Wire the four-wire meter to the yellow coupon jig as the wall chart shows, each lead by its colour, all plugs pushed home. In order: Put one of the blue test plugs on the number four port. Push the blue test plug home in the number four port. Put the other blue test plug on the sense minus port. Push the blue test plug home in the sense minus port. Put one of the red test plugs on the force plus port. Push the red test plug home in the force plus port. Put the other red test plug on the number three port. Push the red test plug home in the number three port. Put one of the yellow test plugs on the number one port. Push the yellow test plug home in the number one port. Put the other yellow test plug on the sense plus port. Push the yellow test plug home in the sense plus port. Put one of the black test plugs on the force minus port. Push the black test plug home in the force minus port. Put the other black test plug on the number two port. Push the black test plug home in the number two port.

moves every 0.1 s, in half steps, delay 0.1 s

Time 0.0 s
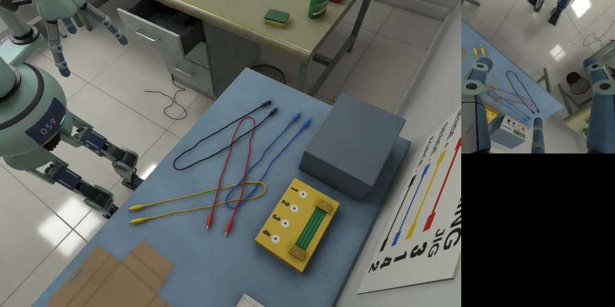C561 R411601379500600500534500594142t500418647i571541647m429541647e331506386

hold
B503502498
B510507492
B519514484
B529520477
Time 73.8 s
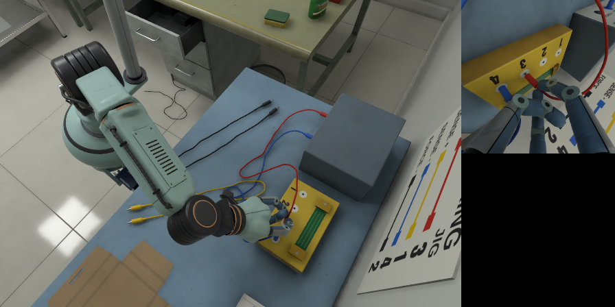C561 R519662296572567519564426518015t500529603i509503647m491504647e424595350

Ri482496491m519493489
Ri481498489m519495488
hold
hold
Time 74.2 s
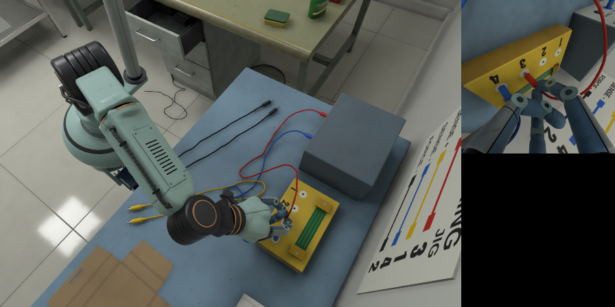C561 R519662296572567519564426518013t500528601i508502647m492503647e424595350

R500508500
R500514500
R500518498
R500520498
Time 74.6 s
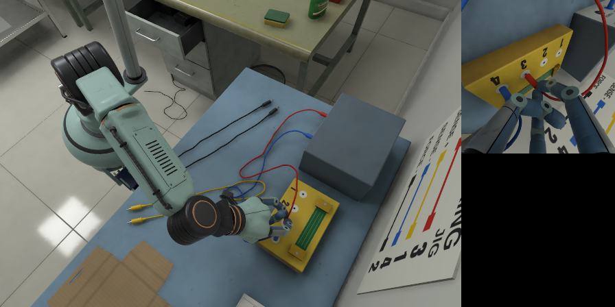C561 R519663296572566519564425518014t500528601i508503646m491504647e424595350

R500520500
R502520502
R502516500
Ri497497499m505497498
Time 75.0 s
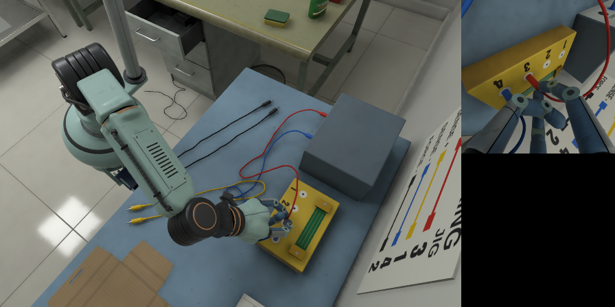C561 R519665295572566519564425519015t500528601i507505646m491505647e424596349

Ri496495497m508495496
Ri493493496m510492494
R502510500t500501501i490492493m514491491
Ri486491491m516490490
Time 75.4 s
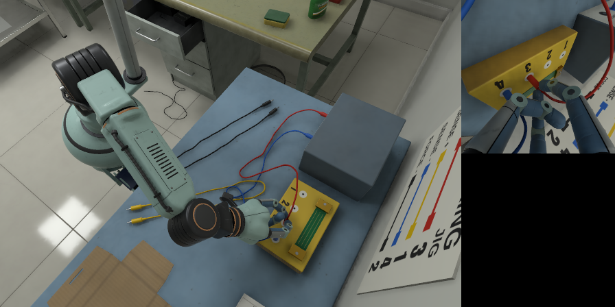C561 R519665295572566519564425519015t500528601i509504647m491504647e424596349

Ri484491490m516491490
Ri505503498m496502498
Rt500499499i508505500m492505500
Ri508505499m492506499
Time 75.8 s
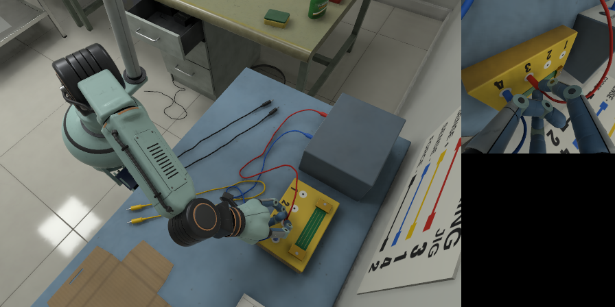C561 R519666295572567519564425519017t500529602i510505645m490505645e424596349

Ri509505500m492506499
Ri505504501m495504501
Ri501502502m498501502
Ri498500502m501499502
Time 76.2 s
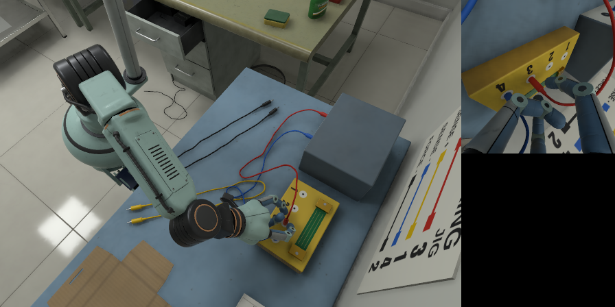C561 R519666295572567519564426518031t500528601i519510646m482511645e425596349

Rt500501501i497499500
Ri498499500
hold
Rt500500501
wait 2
R488484497
R475464494500500502500
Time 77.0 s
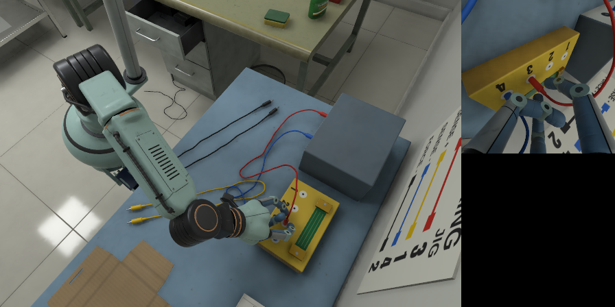C561 R519666295572567519564426518028t500528603i517510647m483509647e425596349

R454436494497500512500
R438414494495500523500
R422404501493500533500
R412414507490500543500
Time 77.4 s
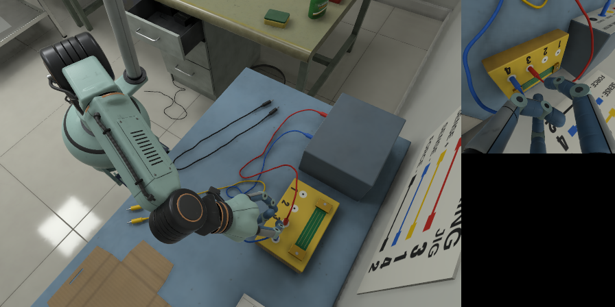C561 R509654294566573517570432520028t500528603i517510647m483509647e419590353

R397438512489500551500
R384464515488500555500
R376482515486502561500
R375492517486502562500
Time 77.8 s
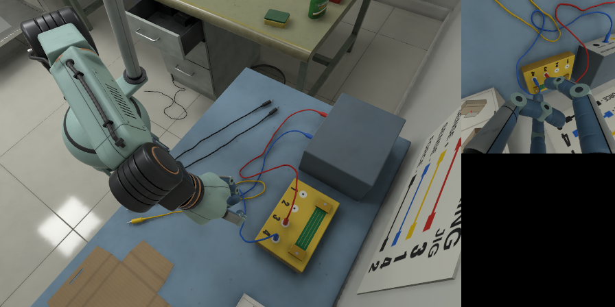C561 R487640297537592510589461524028t500528603i517510647m483509647e413582361

R378498516486502562500
R378504516486502564500
R386528516486502562500
R396558516485500560500
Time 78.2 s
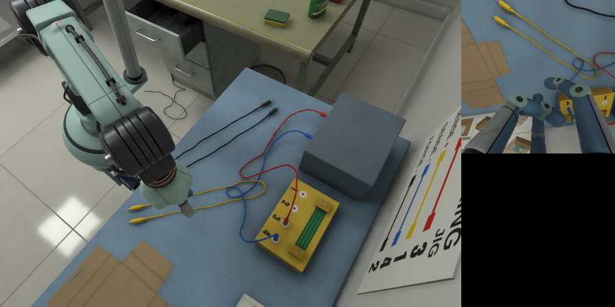C561 R458640300493600500597507523028t500528603i517510647m483509647e410578369

R419588513485500556500
R443606510487500550500
R457608507490500543500
R470596506493500533500
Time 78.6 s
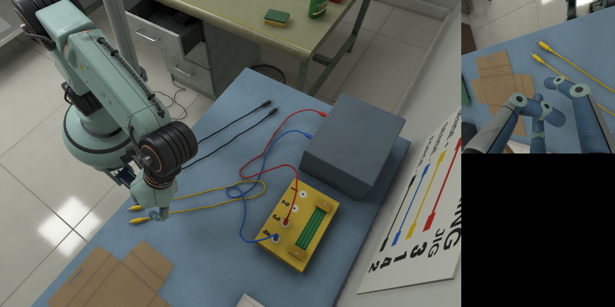C561 R438657303454588490586547519028t500528603i517510647m483509647e411578370

R485570505494500519500
R495542503496500507500
R500518502
R500506500
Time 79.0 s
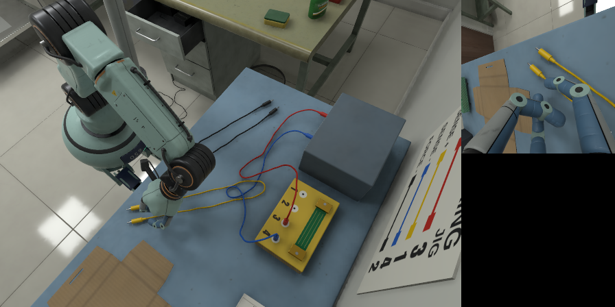C561 R434672303440579487577561517028t500528603i517510647m483509647e418582366

R500500500500500500500
hold
R498500500
R486504499
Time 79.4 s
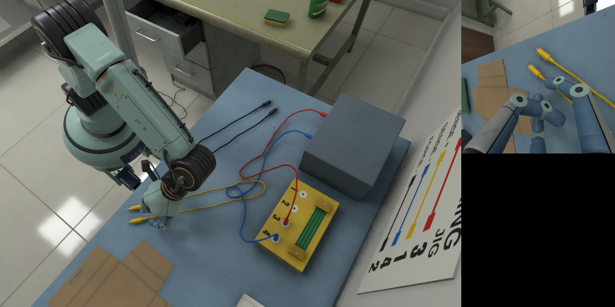C561 R434673303440579487577562517028t500528603i517510647m483509647e418582366

R472506498
R466506498
R467510499502502500500
R476518499
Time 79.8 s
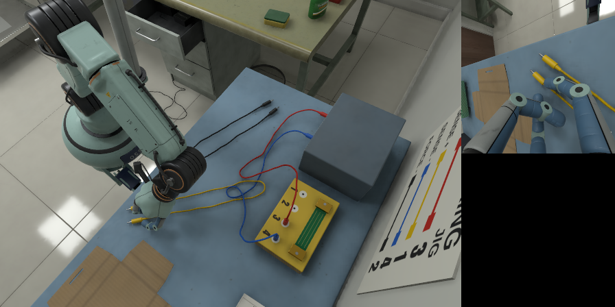C561 R428674303440579487577561517028t500528603i517510647m483509647e416581366

R486524499500500500500
R494516499
R498506500
hold
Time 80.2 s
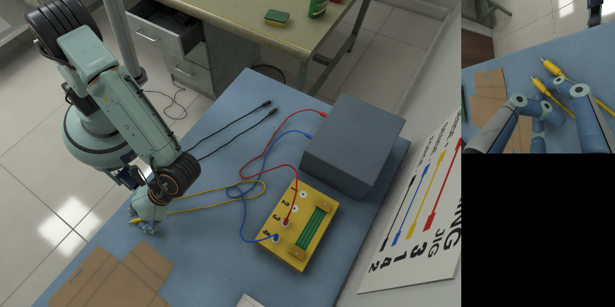C561 R425678303440579487577561516028t500528603i517510647m483509647e415581365

hold
Ri491495500m509495500
hold
Ri492495500m508495500
Ri494497499m505497499
Ri492496498m508497498
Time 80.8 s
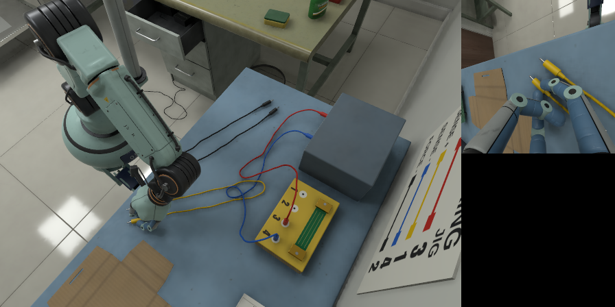C561 R425678303440579487577561516018t500528603i511505648m489505648e415581365

Ri489496496m510497497
Rt500500498i488496494m512497495
Ri487498492m514498493
Ri487500493m514500492
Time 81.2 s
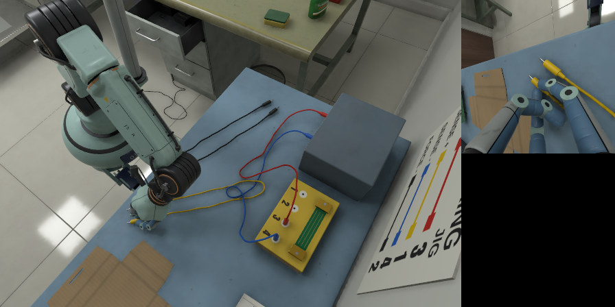C561 R425678303440579487577561516015t500528602i509503648m491503648e415581365

Ri486503493m514502493
hold
hold
Rt500500502i491496494m508496494
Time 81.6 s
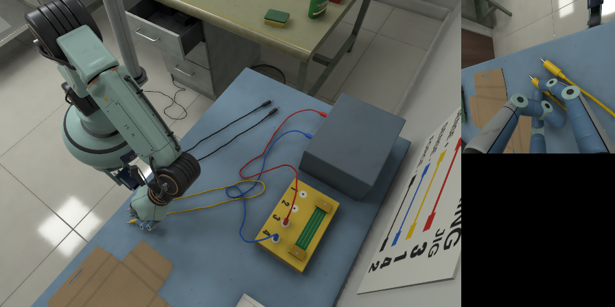C561 R425678303440579487577562516016t500528601i509504647m491504648e415581365

Ri488495492m511494493
Rt500500501
Rt500500498i489498494m511498494
hold
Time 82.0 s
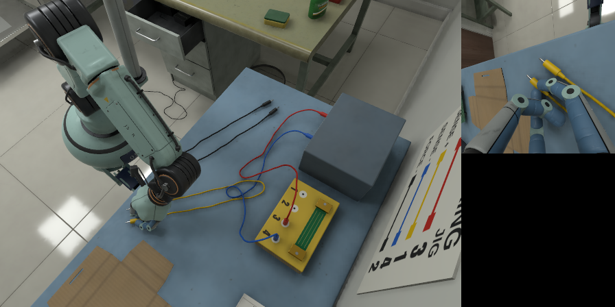C561 R425678303440579487577561516015t500528603i509501646m490501646e415581365

Ri489498494m511498494
hold
hold
hold
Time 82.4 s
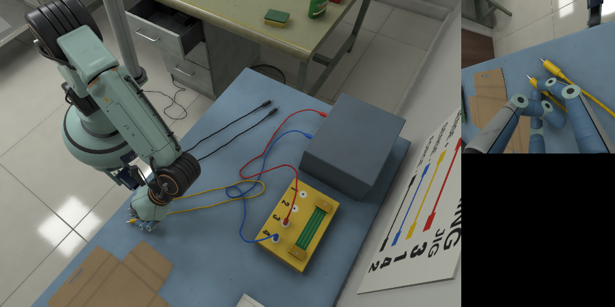C561 R425678303440579487577561516015t500528600i509501646m490501646e415581365

R500480500
R503456503
R519426517506498493500
R536402531511498486500
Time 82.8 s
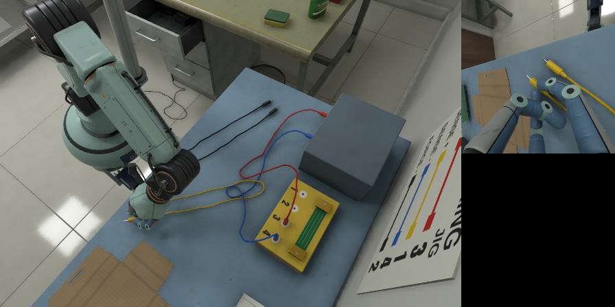C561 R425673303440579487577561516015t500528601i509501646m490501646e414580367

R550392544517496479500
R556396551520496476500
R562396555521496472500
R562400555523494468500
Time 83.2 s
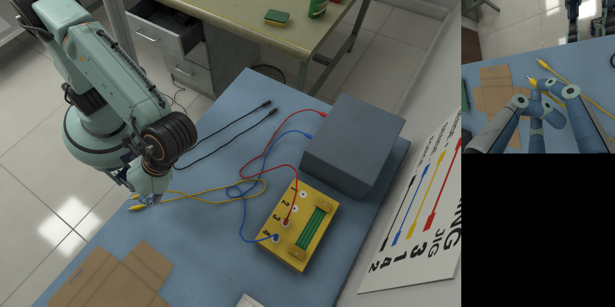C561 R436651312453588495585547525015t500528600i509501646m490501646e407574376

R565402558524494464500
R569404556524494464500
R576410554525492462500
R585420550525492461500
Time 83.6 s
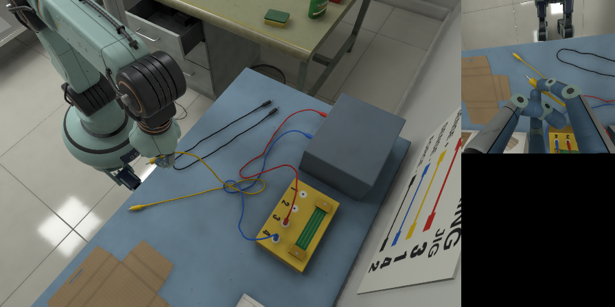C561 R451629325477597508592519535015t500528600i509501646m490501646e403572380

R600440541526492459500
R613462527526492457500
R622490503524492456500
R624512478522494456500
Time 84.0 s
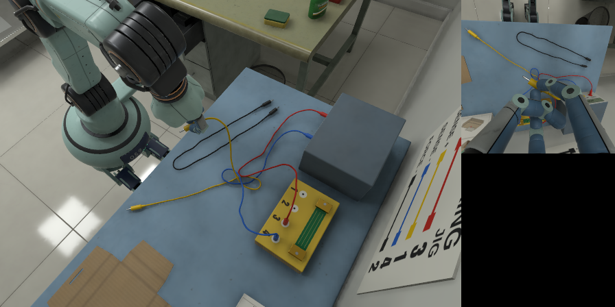C561 R473615335505597525590484542015t500528601i509501645m490501646e408575376

R627526457522494456500
R619534443520494455500
R612540437518496457500
R611546435516496456500
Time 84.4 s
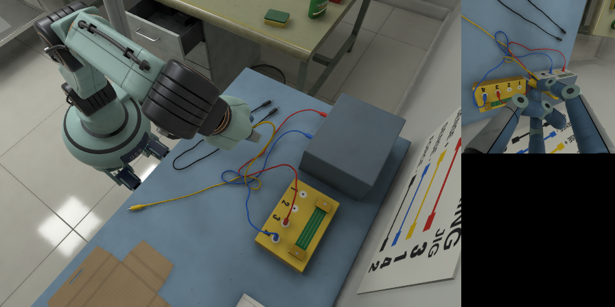C561 R500619327532586540577452542015t500528600i509501645m490500646e421586361

R608562438515496458500
R598578448515498460500
R577602466512500464500
R553616485511500468500
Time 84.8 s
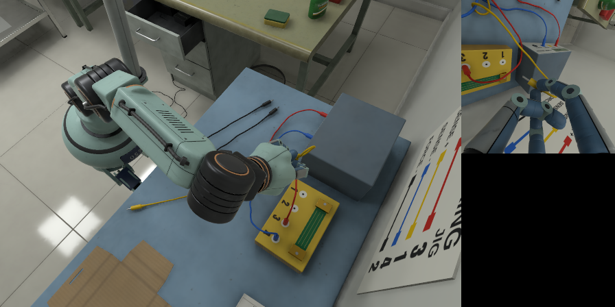C561 R524631315553568551557427538015t500528601i509501645m490500646e432606345

R532616495510500472500
R517606498507502479500
R506576499503502488500
R500546498
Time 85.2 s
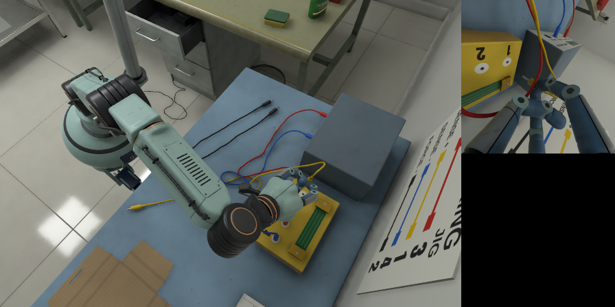C561 R532654313565552556540414533015t500528600i509501645m490500646e434611343

R498522498
hold
hold
hold
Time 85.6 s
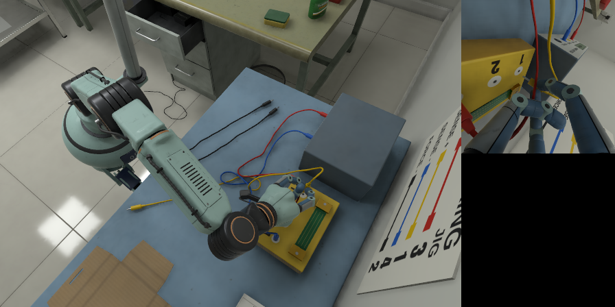C561 R532660313566550555539414532015t500528600i509501645m490500646e435612342

R500512502504500491500
R498522502507500485500
R498516500507500489500
hold
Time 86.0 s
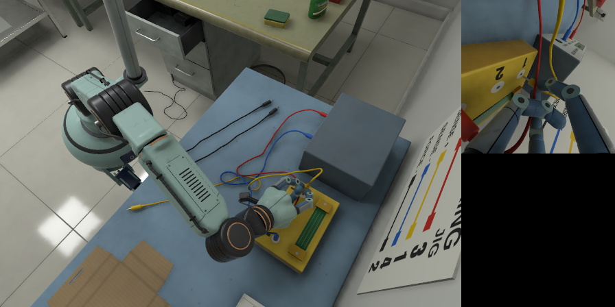C561 R532663313569544557533410529015t500528601i509501645m490500646e434613341

hold
hold
R503504503
R505508503
R505508503
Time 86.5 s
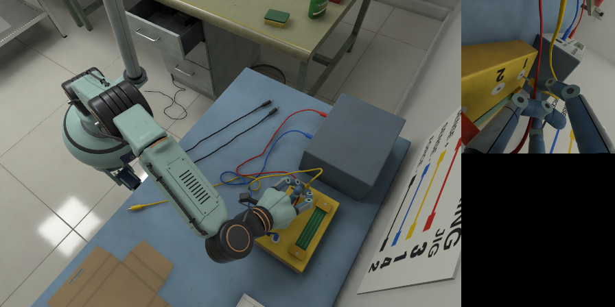C561 R533663314570543557532410529015t500528600i509501645m490500646e435613341

R504506501
hold
R498502500
R497502497
